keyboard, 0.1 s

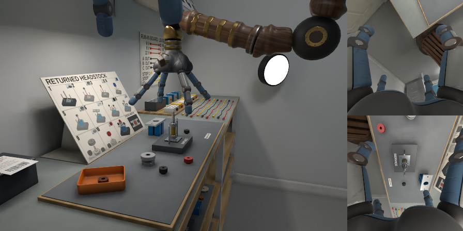R -3 151 831, 0 100 -1, -45 0 89, 195, tips 0 -107 179, 146 0 158, 0 108 179, -145 0 159. L -112 -47 249, 0 100 0, 15 0 99, 195, tips 0 110 179, 110 0 179, 0 -110 179, -110 0 179. Base. Camera 322, 0 23 97, 100 0 0

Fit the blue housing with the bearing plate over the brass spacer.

R> a4 r2 w9 q3 x22 thumb 0 2 0 middle 0 -2 0
